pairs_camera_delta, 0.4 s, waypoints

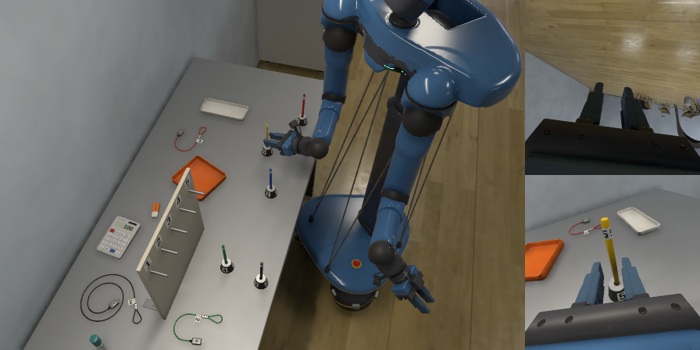R 29 -139 1837, -78 -20 60, 55 -68 49, 30. L 493 389 1419, 66 72 20, 54 -64 54, 30. Base. Camera 1476, -2 -60 -80

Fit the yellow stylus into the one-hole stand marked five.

R: position x=+3 y=+8 z=-41 rotation rx=-6.4 ry=-1.8 rz=-0.3 | L: position x=+0 y=+0 z=+0 | base forward=+0 left=+0 turn_left=+0.0
